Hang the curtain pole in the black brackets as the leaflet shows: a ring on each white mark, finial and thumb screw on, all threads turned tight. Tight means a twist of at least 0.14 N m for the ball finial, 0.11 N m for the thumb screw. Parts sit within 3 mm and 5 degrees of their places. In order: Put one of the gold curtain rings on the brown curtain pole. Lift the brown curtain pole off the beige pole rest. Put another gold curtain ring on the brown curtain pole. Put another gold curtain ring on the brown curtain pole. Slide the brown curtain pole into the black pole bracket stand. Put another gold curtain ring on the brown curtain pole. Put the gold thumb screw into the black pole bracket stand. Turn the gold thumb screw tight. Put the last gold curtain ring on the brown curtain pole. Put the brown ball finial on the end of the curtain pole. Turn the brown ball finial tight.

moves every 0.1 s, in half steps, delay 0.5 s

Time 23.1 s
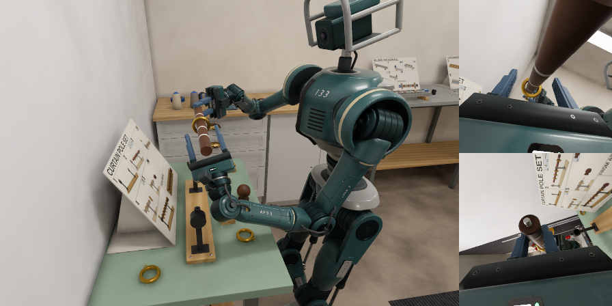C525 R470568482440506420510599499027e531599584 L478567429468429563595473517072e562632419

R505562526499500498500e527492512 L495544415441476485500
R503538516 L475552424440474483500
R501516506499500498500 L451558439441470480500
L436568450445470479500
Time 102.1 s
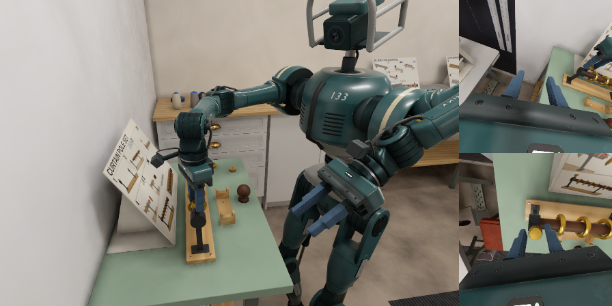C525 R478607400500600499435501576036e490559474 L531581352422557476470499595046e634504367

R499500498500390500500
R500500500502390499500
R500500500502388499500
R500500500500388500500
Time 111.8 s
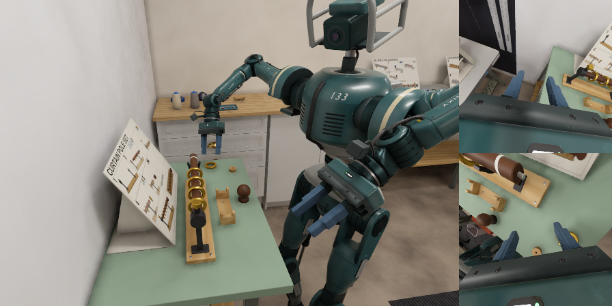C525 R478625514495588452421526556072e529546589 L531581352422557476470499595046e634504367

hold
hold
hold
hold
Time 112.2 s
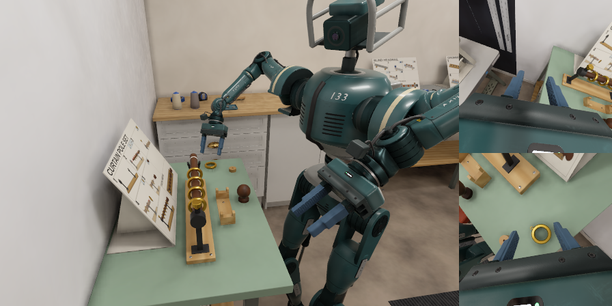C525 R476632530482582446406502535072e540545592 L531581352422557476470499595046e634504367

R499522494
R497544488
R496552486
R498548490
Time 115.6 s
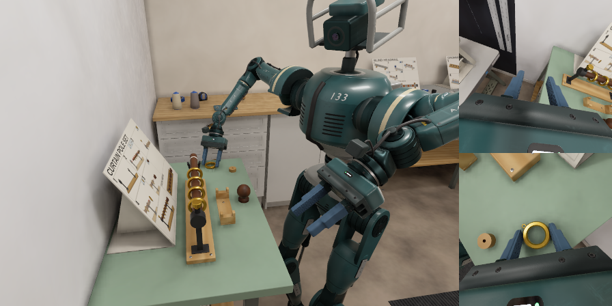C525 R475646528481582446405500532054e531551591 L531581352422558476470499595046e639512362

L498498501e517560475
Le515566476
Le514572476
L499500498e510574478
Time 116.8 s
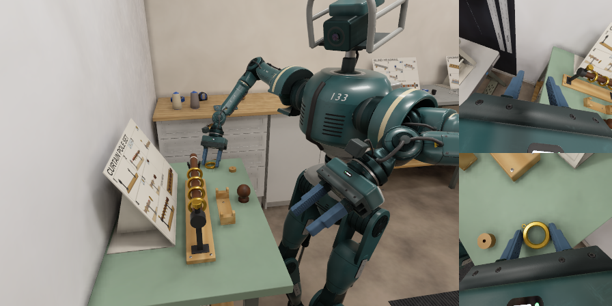C525 R475646528481582446405500532054e531551591 L531581352422558476470500595046e647547350

R499458498499506494500 L505474531498516501500
R496454495495516483500 L508456551496526500500
R494462492491528469500 L509440568496534500500
R491474491490538458500 L508434577494540501500
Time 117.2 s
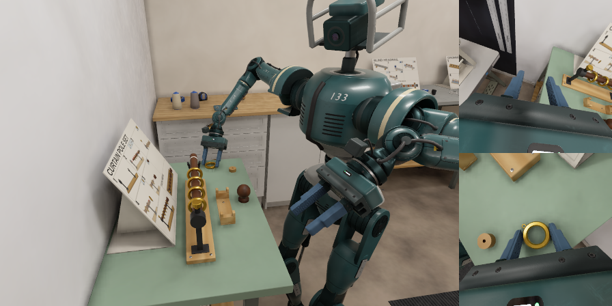C525 R475646528481582446405500532054e531551591 L531581352422557476470499595046e647555348

R492482486487542451500 L507432584494542501500
R491486484485546447500 L504438592496542500500
R488486483487546447500 L498448599495538498500
R489486485491546445500 L487464604494532496500
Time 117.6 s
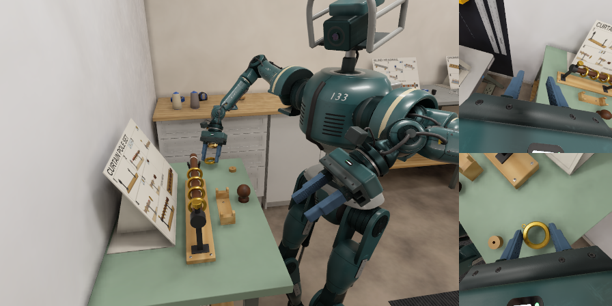C525 R474638527484582445409510540054e533548591 L532573360419557486484502599046e648553349

R489486485491546445500 L477482606496526495500
R489486485493546446500 L468502604498518495500e355502494
R489486485495544445500 L463518600499510494500e372484507
R490486487499542444500 L457534591501502493500
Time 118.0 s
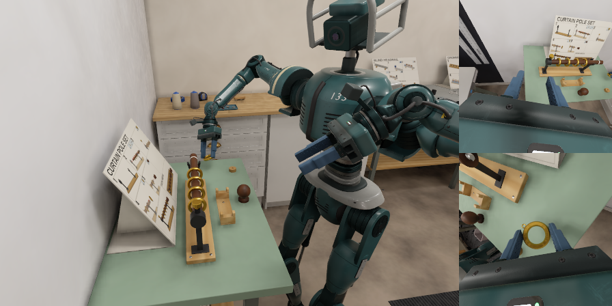C525 R473634525497581441437544564054e528549589 L533560379418557509515505599046e633565343

R490486487500542441500 L452544585501496493500
R489484485502542440500 L451548581501494493500
R489484485504540441500 L453550580501494493500
R490486487506540440500 L452552578501492493500
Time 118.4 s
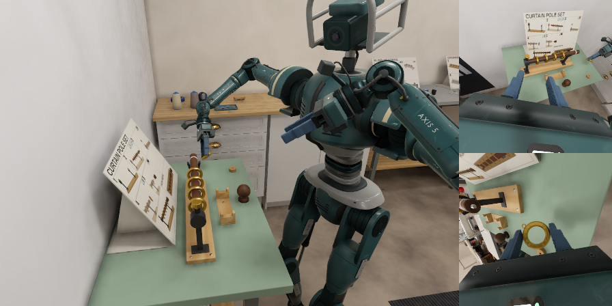C525 R470631521508576436484565575054e523552588 L527557402423560521531507595046e600568341

R490486487506538440500 L452552578503492492500
R490484487508536439500 L450550579503492492500
R489484485512536438500 L450552579501492493500e423520574
R489484485514534437500 L449552577501492493500
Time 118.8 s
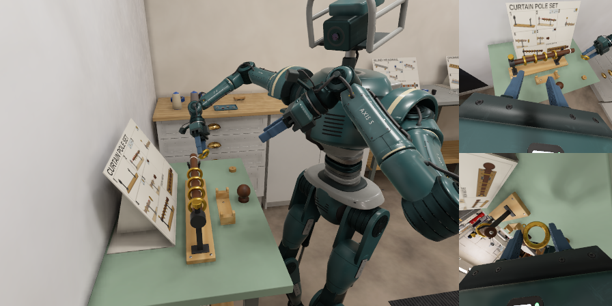C525 R468628518520570432536559572054e518557585 L516567420426565519529505596046e575568349

R489484485516534438500 L451552577501492493500
R490484487518532437500 L451552577501494493500
R490484487518530437500 L454550573503494492500
R490484487518528437500 L461540559502494495500
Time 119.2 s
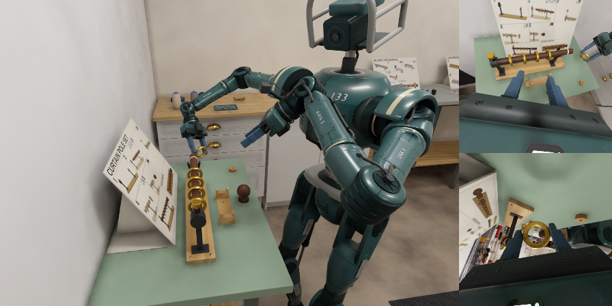C525 R466624515531563429575529559054e512562582 L505578437429569515524503597046e556570363

R489484485519528439500e472516475 L473528543503496497500
R491486480518524446500e475506478 L486514522
R493488475515520454500e480510480
R498492466509514470500e485510485 L499500498500500500500
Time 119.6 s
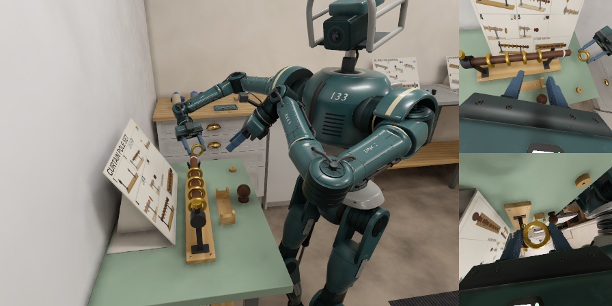C525 R464621513541555428591483539054e507567577 L495590454432573512519502598046e544573379

R503498463504506485500
R503498477502502495500
hold
hold
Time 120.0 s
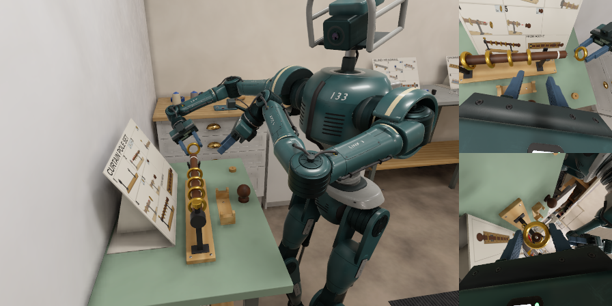C525 R461618509549546426580442517054e502570573 L490595462434574511516500599046e541575385

R500500500
hold
hold
hold
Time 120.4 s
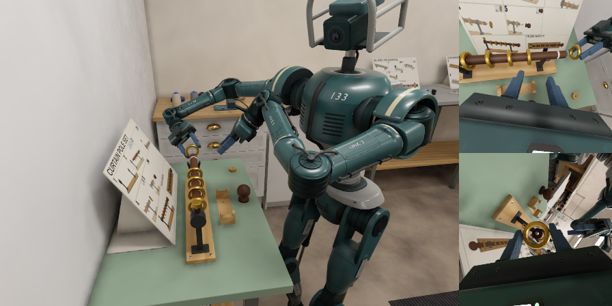C525 R462617503551543425573433511054e500570571 L490595461434574511516500599046e541575385

R504504489499500498500
R505506478498500496500
R507506471498502496500
R506504469499502498500
R506502464
R504502461
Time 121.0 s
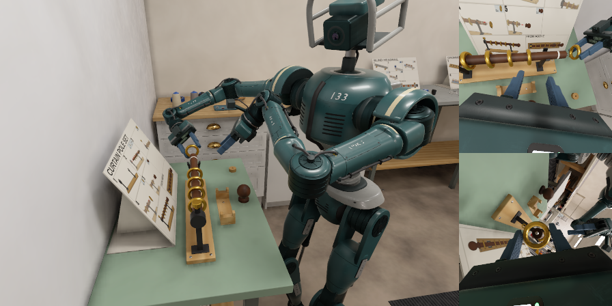C525 R462617502551542425573433512054e500570571 L490595461434574511516500599046e541575385

R506502460
R506500464
R505500472
R504502479
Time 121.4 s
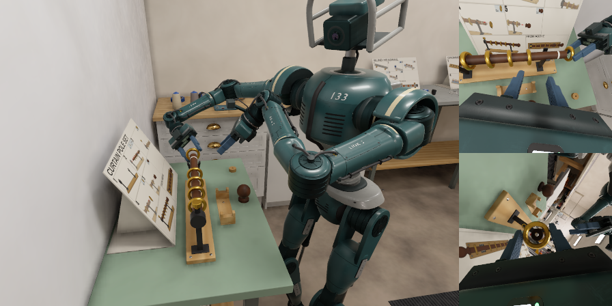C525 R463618496551541424572432512054e499571570 L490595461434574511516500599046e541575385

R501502487
hold
hold
hold
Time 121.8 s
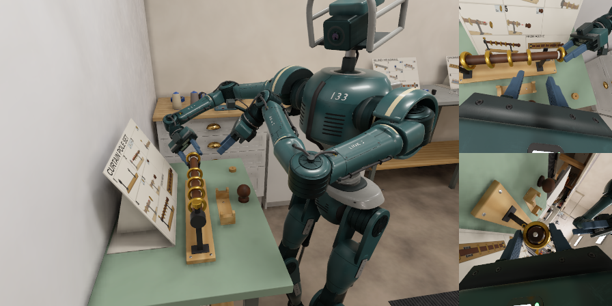C525 R465619488551541424572432512054e497573568 L490595461434574511516500599046e541575385

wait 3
R501500502500500500520
hold
R500500500
hold
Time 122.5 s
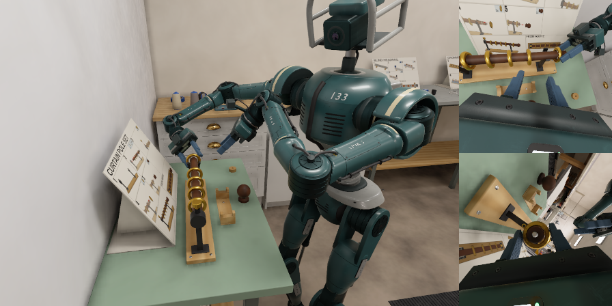C525 R465619486551541424572432512054e497573567 L490595461434574511516500599046e541575385

hold
hold
R497498512 L500498485500498500500
R489494534 L501496458501496502500
R483488545501496502500 L501492429499492503500e528506446
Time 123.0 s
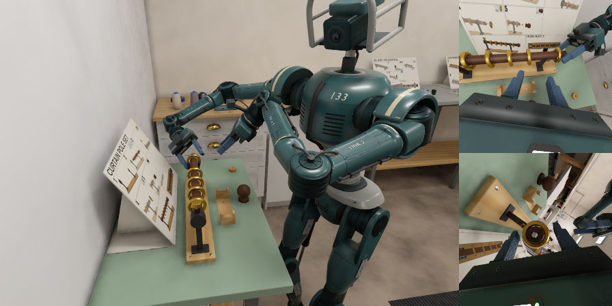C525 R465619486551541424572432512073e497573567 L490595461434574511516500599046e541575385

R482478539501490508500 L504490406500490504500e542506431
R482466514502482519500 L503490394500488504500e553506422
R484454483503472531500 L502490387500488504500
R486446458505462541500 L504490386498488505500
R483438446506456548500 L507490387499488507500
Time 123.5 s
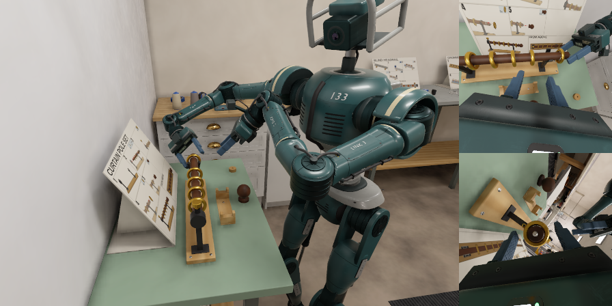C525 R464618489551541424572432511074e498573568 L490594457433574510515500599046e543575382

R481430443506454552500 L511490388501488506500
R478428442506452552500 L517488390500488504500
R478430442506452552500 L524488393498486505500
R476432441506452552500 L531488392499486507500
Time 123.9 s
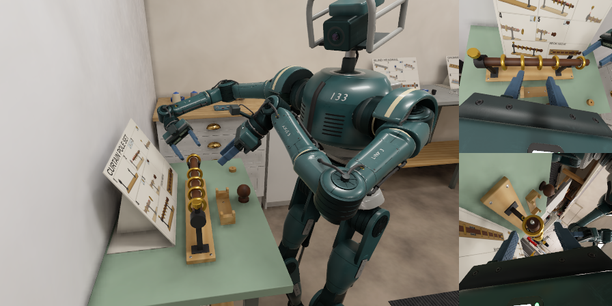C525 R460611493554549432579442521074e495571566 L491592435430571504506501600046e554576366

R482438445508452551500e473452433 L539488395501488506500
R491444445507450550500e481450443 L547488398501486506500
R504460450506448548500 L554488404498486505500
R518478457504446544500 L560490408498486505500
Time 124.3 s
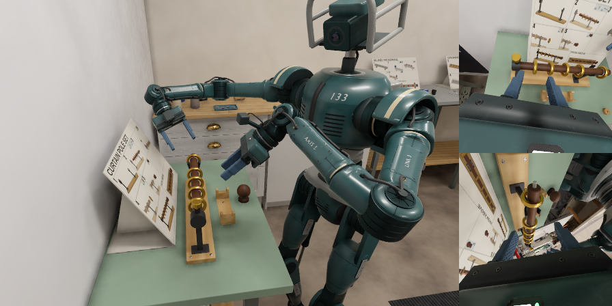C525 R456597481551572452583472547074e487566554 L494590411427568498498501600046e571575352

R537500466505444540500 L563488411501488506500
R559526476504444533500 L568488413501488506500
R573548487504448524500 L570488412498486505500
R578562498504458514500 L568490417500486504500
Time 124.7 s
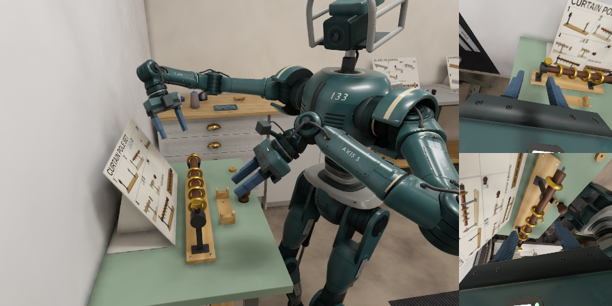C525 R453582467531591474562501578074e480554537 L504587386424564489486501599046e600572341

R580570504504464509500 L560492427500490504500
R580570508505466506500 L545492445500492504500
R580572508505466506500 L528494465
R580572508505466506500 L511498484
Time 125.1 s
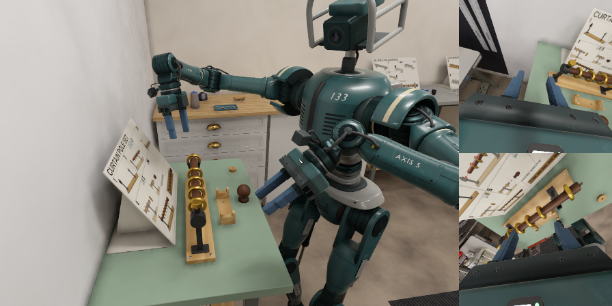C525 R461583461514598485528511595074e480553535 L517584369423561482478500598046e622567341

R579570506507466506500 L500500496500498500500
R579572506507466506500
R578570507505466506500
R573566507504468505500
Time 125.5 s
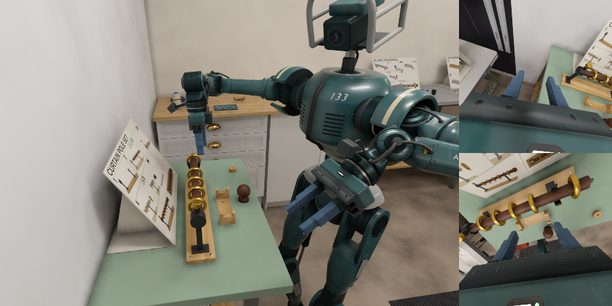C525 R480599462507599492494509599074e481561540 L531582352422557475470500595046e647557348

R562554505504474505500
R543538503503482503500
R525522502501490502500
R512508501
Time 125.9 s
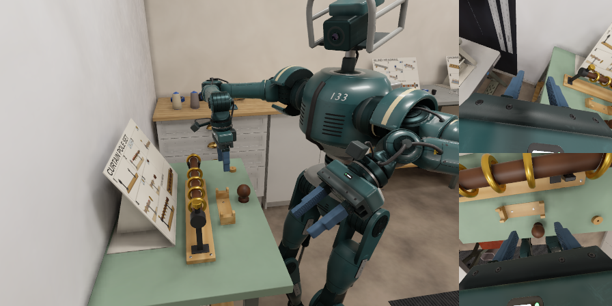C525 R498615463503600497469503595074e480567538 L531582351422557474469500595046e647557348

hold
R500500500
hold
hold
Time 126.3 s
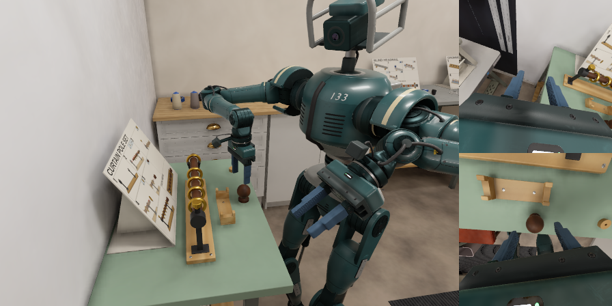C525 R509625464500600500453500588074e480572534 L531582351422557474469500595046e647557348

R502518499e500504500
R504540500500498500500e502512499
R504552500
R505554502
R503548503
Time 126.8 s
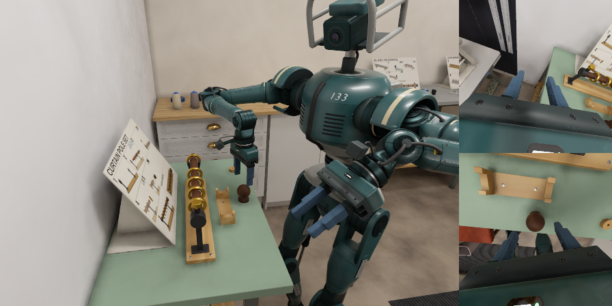C525 R510626465500600500452500588074e480572534 L531582351422557474469500595046e647557348

R503538501
R500528500
R500522500
R500514500
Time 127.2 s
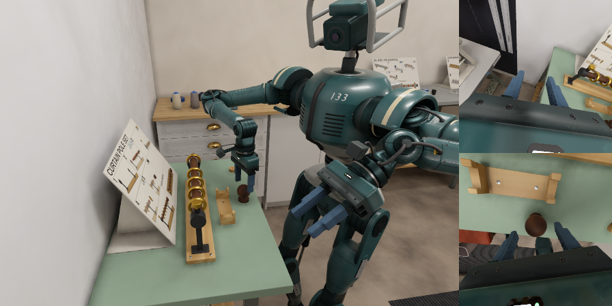C525 R511636465500600500451500587074e481576534 L531582351422557474469500595046e647557348

hold
hold
hold
hold
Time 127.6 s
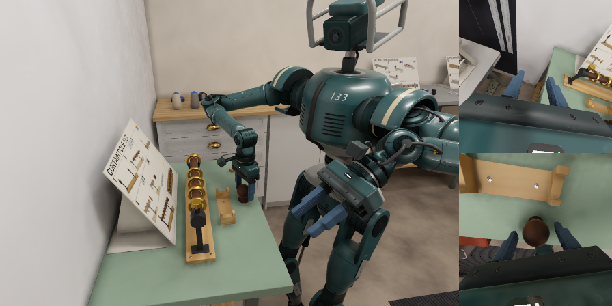C525 R512642465500600500451500587074e482579534 L531582351422557474469500595046e647557348

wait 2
R500500500500500500460
R500500500500500500460
R500500500500500500460
R500500500500500500460
R500500500500500500460
R500500500500500500490
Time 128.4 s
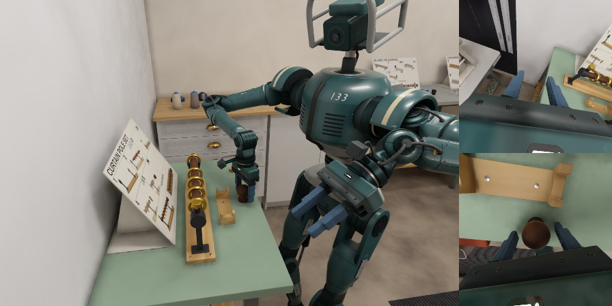C525 R512643465500600500451500587072e482580534 L531582351422557474469500595046e647557348

R500500500500500500490
R500500500500500500490
R501486502 L496500511500504500500
R499462503500498500500 L484496527499510503500
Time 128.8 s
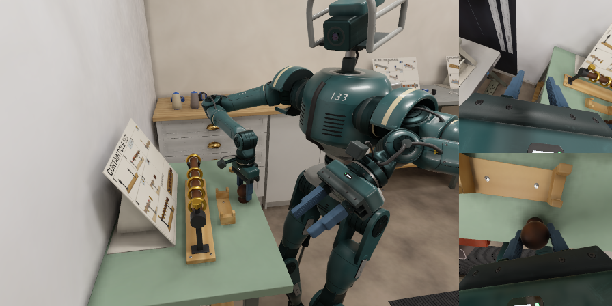C525 R512643465500600500451500587047e482580534 L531582351422557474469500595046e647557348

R495446509497492499500 L468492551496520506500
R488440518492484497500 L455488575494528507500
R481438535485472496500 L446486590495532509500
R472436550477460493500 L444484595495534509500
R463434560473458493500 L444484600495534509500
R454434564472464495500 L445486599494534507500
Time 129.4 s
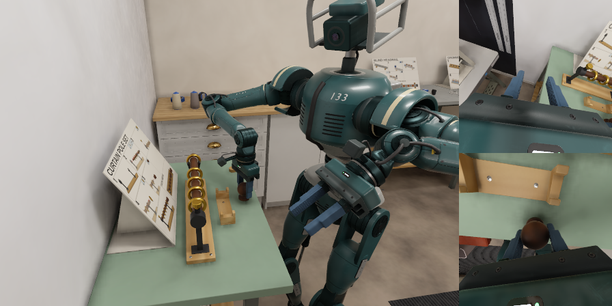C525 R512639465500600500451500587047e481578534 L530582354421557477472500596046e645558348

R443440563469476499500 L448492600495530504500e399526490
R431450561469492503500 L453496600497526503500e392522502
R419458560468508506500 L458500602498520501500
R414464558466520507500 L460506603499516498500
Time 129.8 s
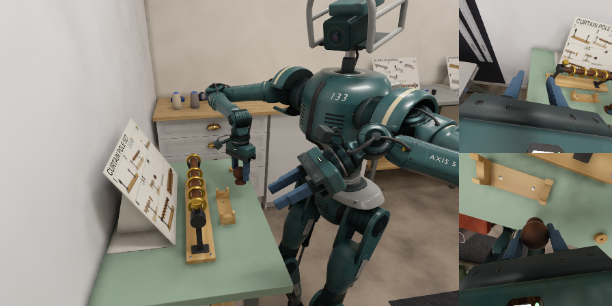C525 R506624474505599487432513572047e490567559 L517578374414551496498503600046e626567341

R411466555466526507500 L465512603498512495500
R407466557467528508500 L469516603499508492500
R407468557467528508500e555496526 L473520602500502489500
R410470558465526509500e546504519 L478524602501498487500
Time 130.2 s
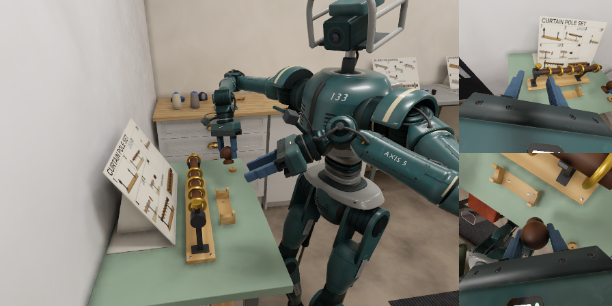C525 R495613485508594468423526558047e505561577 L506577393413549512517506598046e609571340

R421480553459516512500e534510513 L482526598500496485500
R440500547453500517500e525514511 L484526592500494485500
R459516540449486523500e511520504 L486526587500494485500
R479528531450476526500 L485526585500492485500
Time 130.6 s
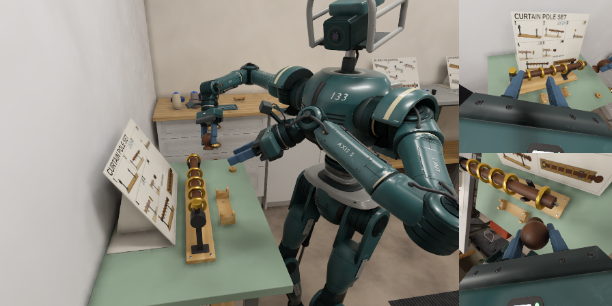C525 R473604499494582442434540563047e526556589 L497580418417553519526506596046e576576349

R497536523453470527500 L485526585500492485500
R508540518455464531500 L486526587500494485500
R513544518454460534500e413502462 L486528592500494485500
R513540514457462532500e398500447 L487524578501494487500
